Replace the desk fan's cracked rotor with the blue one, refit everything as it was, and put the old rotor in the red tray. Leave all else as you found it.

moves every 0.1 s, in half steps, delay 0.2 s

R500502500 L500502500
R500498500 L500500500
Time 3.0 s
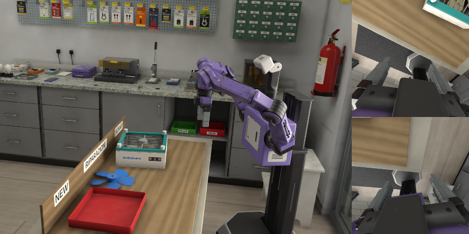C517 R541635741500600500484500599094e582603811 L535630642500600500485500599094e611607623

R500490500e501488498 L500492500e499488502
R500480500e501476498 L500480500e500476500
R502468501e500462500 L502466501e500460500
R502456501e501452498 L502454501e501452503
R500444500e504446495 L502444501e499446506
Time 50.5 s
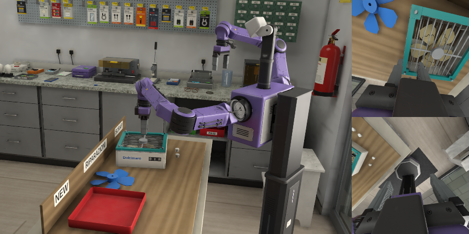C517 R564585750500600500566500575094e649554765 L465649646501600501502499600037e514606577

hold
hold
hold
hold
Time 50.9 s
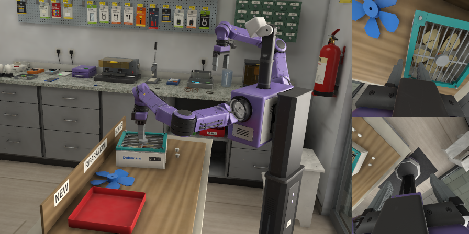C517 R564585750500600500566500575094e649554765 L464653645500600500502500600037e514608577

hold
hold
L505498498
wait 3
L505512498500500500495
L504528500
L504550500
L504564502
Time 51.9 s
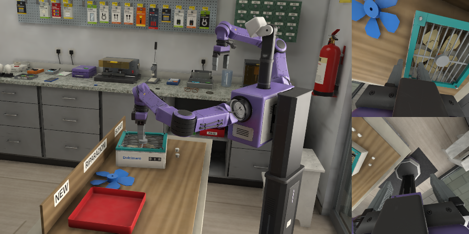C517 R564585750500600500566500575094e649554765 L464654645500600500501500600032e514608577

L504564500
L504554500
L505540498
L505526498
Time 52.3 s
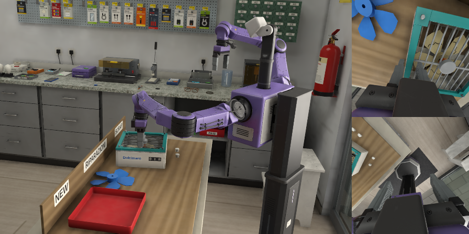C517 R564585750500600500566500575094e649554765 L463665645500600500502500600032e514609577

hold
hold
L506500501
L506500501500502500469
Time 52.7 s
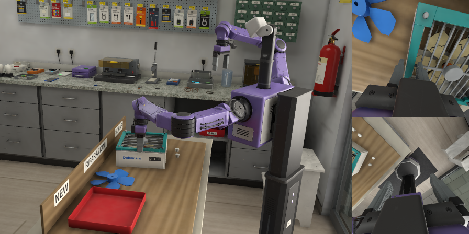C517 R564585750500600500566500575094e649554765 L463669645500600500501500600032e514610576

hold
hold
hold
hold
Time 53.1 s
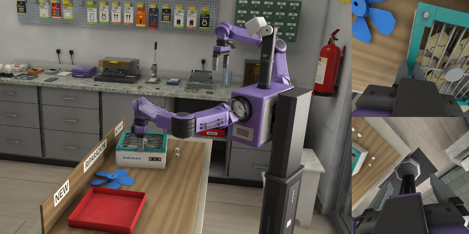C517 R564585750500600500566500575094e649554765 L463669645500600500502500600017e514610576

hold
L507482499
L507462499
L506436501
L507424499
L511428490
L518446476
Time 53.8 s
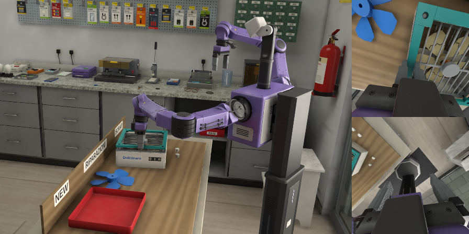C517 R564585750500600500566500575094e649554765 L463662645500600500502500600017e514609576

L532468447
L544482421
L556492398
L561496387e579576456
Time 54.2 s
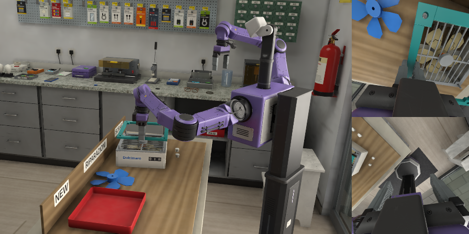C517 R564585750500600500566500575094e649554765 L466653639499600500503500600017e519618572

L562498384e590548450
L562500384498498499500e595520450
L562500384e600506453
L562500384e604496459
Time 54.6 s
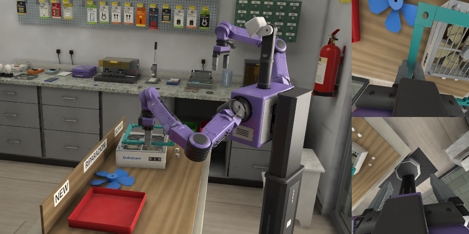C517 R564585750500600500566500575094e649555765 L476652619499600501503499600017e536630563

L562504384e604492468
L562512385e604494477
L557534394e599506488
L551560407e587516499
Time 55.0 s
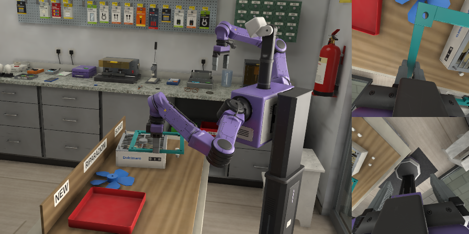C517 R564585750500600500566500575094e649555765 L486653598499600500502500600017e558629556

L541588424e568534510
L531606444e550538515
L521616466e532508507
L514616480e516474494
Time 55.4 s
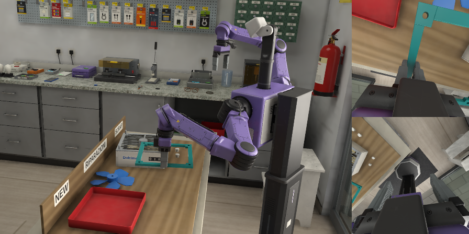C517 R564585750500600500566500575094e649555765 L494665582500600500502500600017e576633557

L510602489e498470490
L507582495e484480492
L505556498e477488493
L504534500e472490493
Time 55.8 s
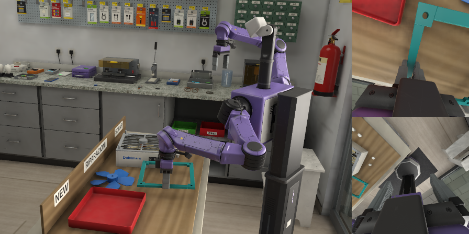C517 R564585750500600500566500575094e649555765 L496685578500600500502500600017e581630557

L504518502e474496494
L504506502500500500515
hold
hold
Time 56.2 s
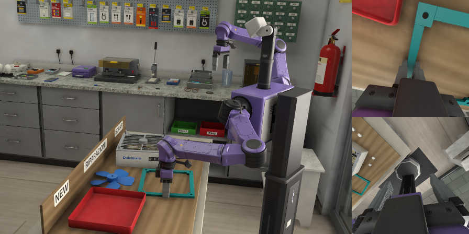C517 R564585750500600500566500575094e649555765 L496691578500600500502500600018e581628556

hold
hold
hold
L504480500e475482492
L504458502e473458487
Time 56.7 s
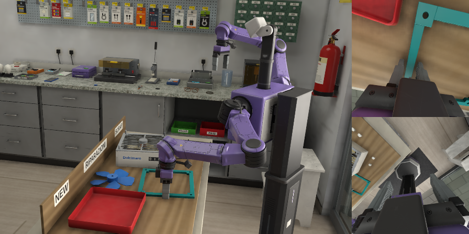C517 R564585750500600500566500575094e649555765 L496691578500600500502500600032e580628556

L502426510e469446485
L498402519500500500530e460448487
L491388538e451450487
L484388557
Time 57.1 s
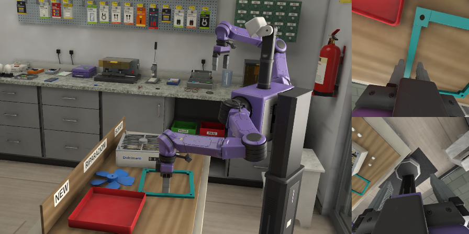C517 R564585750500600500566500575094e649555765 L496680580500600500502500600040e580619554

L478400578
L472412595
L469428607
L465440614
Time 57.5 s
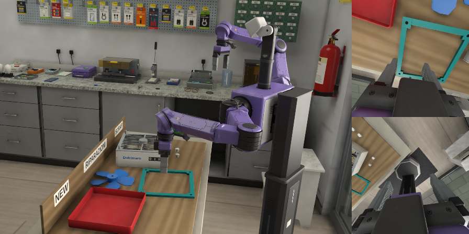C517 R564585750500600500566500575094e649555765 L492661592500600499502501600062e569609553

L463452620
L463462624502500501500
L461470628
L461476628
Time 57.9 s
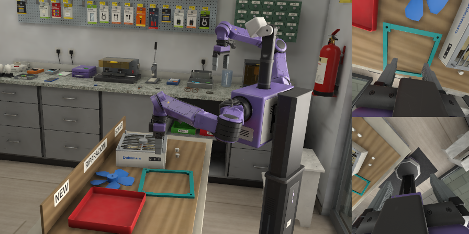C517 R564585750500600500566500575094e649555765 L485651613500600499502501600062e548603556

L461482628
L461486628
L461492628
L460494629
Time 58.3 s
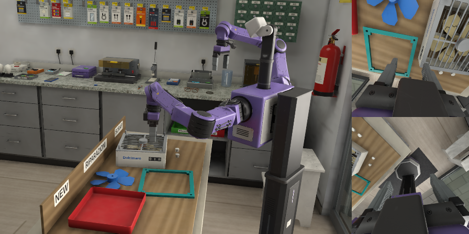C517 R564585750500600500566500575094e649555765 L477647636500600499502501600062e525605567

L460498629
L461504628
L465522614
L471540597
